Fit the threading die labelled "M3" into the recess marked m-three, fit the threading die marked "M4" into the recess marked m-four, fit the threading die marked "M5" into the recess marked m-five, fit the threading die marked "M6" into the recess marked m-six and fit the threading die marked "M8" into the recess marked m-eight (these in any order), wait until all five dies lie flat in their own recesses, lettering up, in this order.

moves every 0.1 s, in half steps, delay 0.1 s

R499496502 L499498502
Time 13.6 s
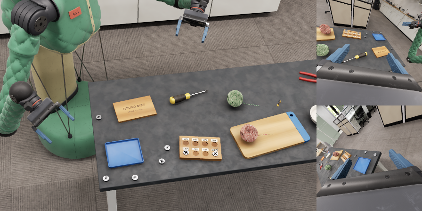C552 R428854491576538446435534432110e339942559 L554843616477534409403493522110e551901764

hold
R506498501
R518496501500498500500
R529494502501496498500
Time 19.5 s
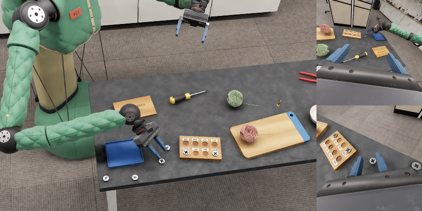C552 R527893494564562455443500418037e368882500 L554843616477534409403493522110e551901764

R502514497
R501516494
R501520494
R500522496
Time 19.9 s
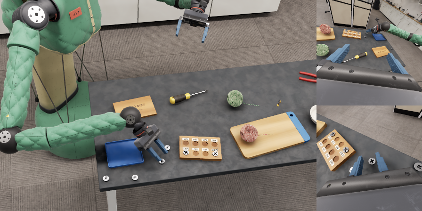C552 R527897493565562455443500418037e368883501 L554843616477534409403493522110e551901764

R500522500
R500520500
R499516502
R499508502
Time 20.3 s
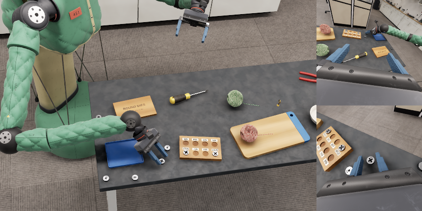C552 R528902492564562455443500418037e368885501 L554843616477534409403493522110e551901764

R499502502
R499500502
R499498502500500500463
hold
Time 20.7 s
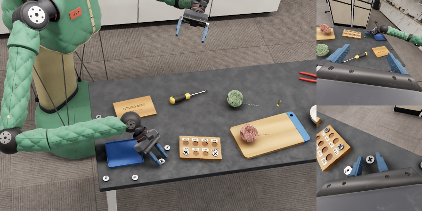C552 R528904492565562455443500418037e368886502 L554843616477534409403493522110e551901764

hold
hold
hold
R499492502
R501484503500498500500
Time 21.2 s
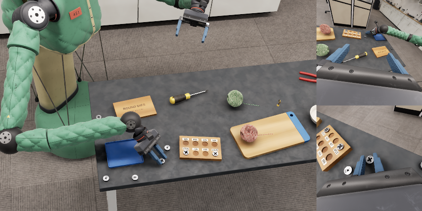C552 R528904492564562455443500418024e368886502 L554843616477534409403493522110e551901764

R510464511500496500500
R525446520500492500500e538488495
R552442538500490500500e565494497
R574450552500488500500e587504504
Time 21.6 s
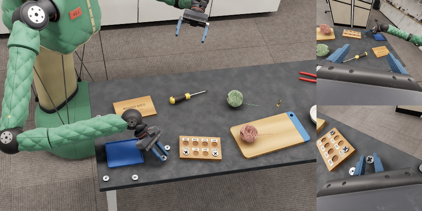C552 R530898493566562457445500416024e371884501 L554843616477534409403493522110e551901764

R588466563500488500500e603516511
R590476564498488499500e605516517
R589488566498488499500e601518522 L498496503
R583496560500488500500e593516524
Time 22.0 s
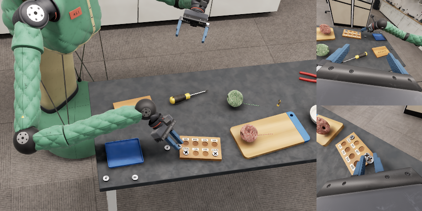C552 R547891505569562463453500412024e389885502 L554843616477534409403493522110e551901764

R573502554501490498500e581516524 L496496502
R560508544501492498500
R541512529500494500500
R527514521500496500500
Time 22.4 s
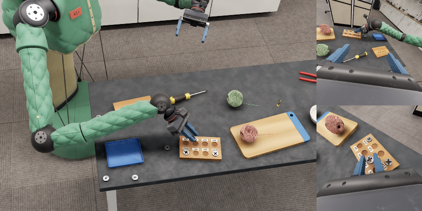C552 R561891514571562467458500409024e404888506 L554843616477534409403493522110e551901764

R513510510
R504506505501498498500
R497500501
hold
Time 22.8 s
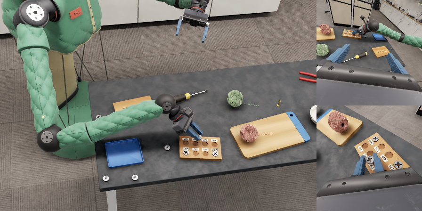C552 R567894518572562469461500408024e408889508 L554843616477534409403493522110e551901764

R497496501
hold
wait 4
R496496500
hold
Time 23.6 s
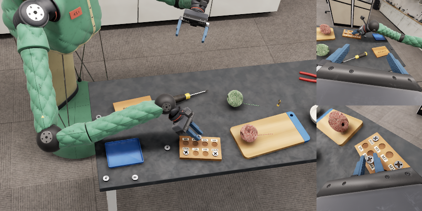C552 R567894518573562470461501408024e407889508 L554843616477534409403493522110e551901764

R497498498
hold
hold
R508500495502500508500
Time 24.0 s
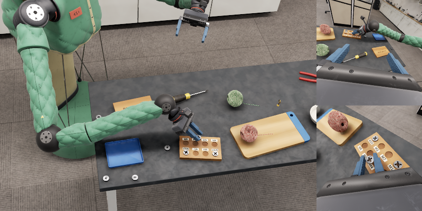C552 R567895518573562470461501408024e407889508 L554843616477534409403493522110e551901764

R517504492506500518500
R524508487509500524500
R526512488509500524500
R524514491506500518500
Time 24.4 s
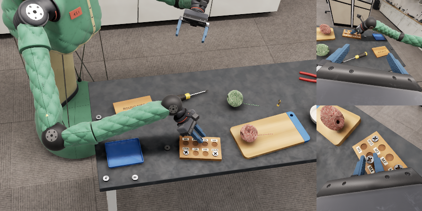C552 R570896516566570472461500408024e413886508 L554843616477534409403493522110e551901764

R519512493504500509500
R510512495502502504500
R503506495
R502504497500500500500
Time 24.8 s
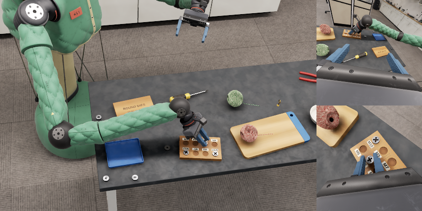C552 R575900514559577474461500408024e420885509 L554843616477534409403493522110e551901764

R504500498
R501500498496500491500
R498500499491500480500
R495500501490500475500
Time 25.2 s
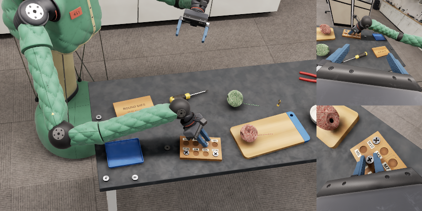C552 R575900514562574473461500408024e420885510 L554843616477534409403493522110e551901764

R493500503490500475500
R495498501494500482500
hold
hold
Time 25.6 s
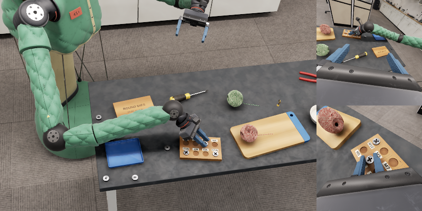C552 R575901514572563469461500408024e413891510 L554843616477534409403493522110e551901764

hold
hold
R497500501500500500515
R497500501500500500507
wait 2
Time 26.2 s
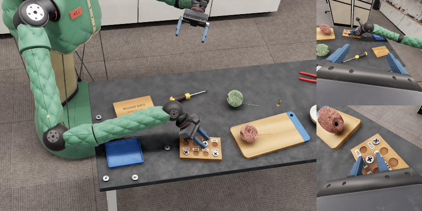C552 R575901514572563469461500408039e413891510 L554843616477534409403493522110e551901764

hold
hold
R498494499
R498488499
R489474498500502500509
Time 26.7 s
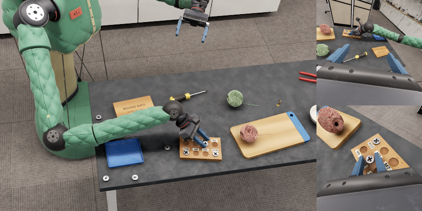C552 R575901514572563469461500408031e413891510 L554843616477534409403493522110e551901764

R472458499500504500500
R447448496500504500500
R421452492500506500500
R401462489500508500500e430486473
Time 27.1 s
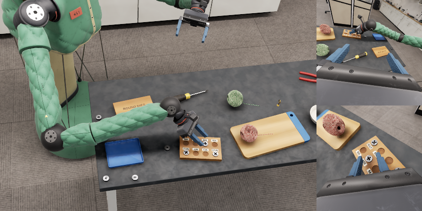C552 R572896514571563468459500409040e410889508 L554843616477534409403493522110e551901764

R396478490500508500500e421488475
R394492489500508500500
R397502489500506500500
R407510490500506500500
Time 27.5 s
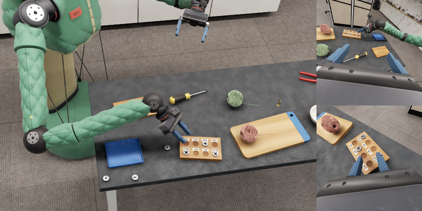C552 R550889512569563464454500411040e393886503 L554843616477534409403493522110e551901764

R423518493500506500500
R444524496 L499498502
R464524497500504500500
R482518499
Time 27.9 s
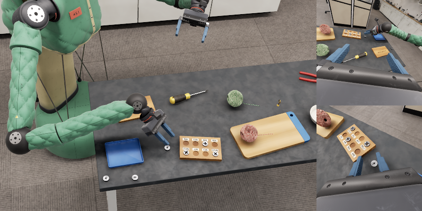C552 R534893511568562461451500413040e377885501 L554843616477534409403493522110e551901764

R493510500
R497502501
hold
hold
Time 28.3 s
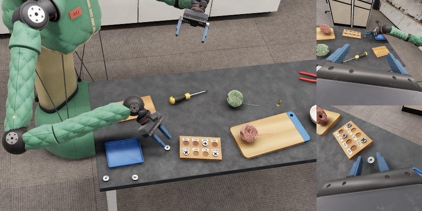C552 R532896510567562461450500414040e375886502 L554843616477534409403493522110e551901764

hold
hold
hold
R502498504
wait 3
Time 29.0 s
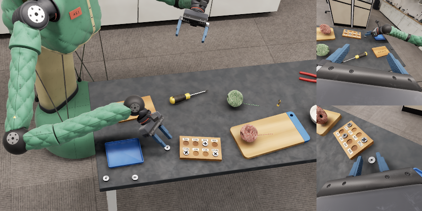C552 R532896510568562461450500413040e375887502 L554843616477534409403493522110e551901764

R503504499500500500497
R508516495
R510530495
R508534495e512512507
R503526499
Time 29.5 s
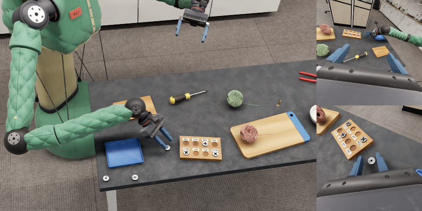C552 R534899510567563461450500413037e376888503 L554843616477534409403493522110e551901764

R500512500500502500500
R499504502
hold
hold
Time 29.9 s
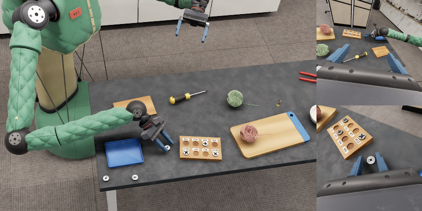C552 R534903509567563460449500414037e376889503 L554843616477534409403493522110e551901764

R497496501500498500463
hold
R497496501500500500500
R499498502
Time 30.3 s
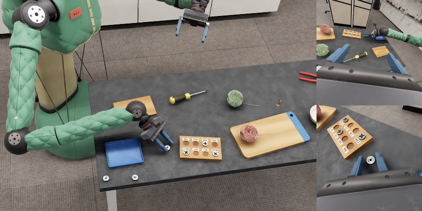C552 R534904509567563461450500414025e376889503 L554843616477534409403493522110e551901764

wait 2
R499494502
R499488502
R507474500500498500500
R520454498
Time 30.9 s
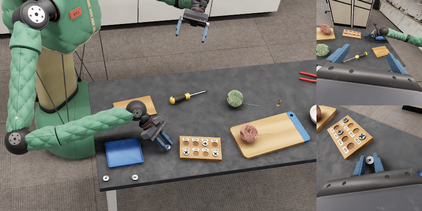C552 R534903509567563461449500414024e376889503 L554843616477534409403493522110e551901764

R544444497500496500500
R570448496500494500500
R590460491500494500500
R595476490500494500500e598496513
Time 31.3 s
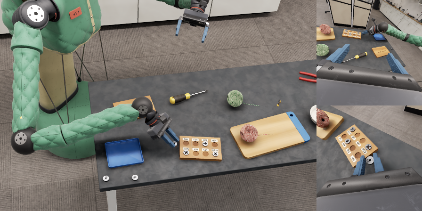C552 R543894508568563463452500412024e386887503 L554843616477534409403493522110e551901764

R590490491e589498515
R576498495498496499500
R556506497
R537510497
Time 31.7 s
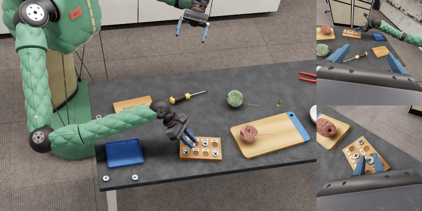C552 R562892506569563465455500411024e402886505 L554843616477534409403493522110e551901764

R520510498501498498500 L496496500
R507506497
hold
hold
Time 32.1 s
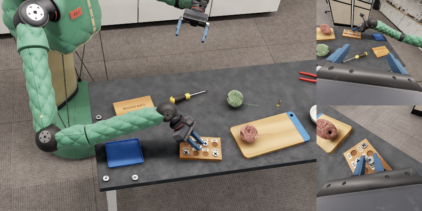C552 R567894505570563466456500410024e407887506 L554843616477534409403493522110e551901764

R497498501
L499498502
hold
hold
